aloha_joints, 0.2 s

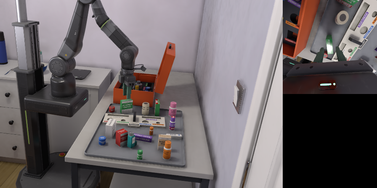R joints 2 30 101 0 49 -39, 470 -80 938, 0 0 -100, 61 -80 0, 39. Torso joints 457. Camera 800 -1412 1511, -17 91 -38, 98 21 6
[0.036, 0.521, 1.760, 0.001, 0.856, -0.688, 0.36, 0.457]

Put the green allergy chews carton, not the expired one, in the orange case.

[0.033, 0.550, 1.776, 0.002, 0.812, -0.685, 0.36, 0.457]
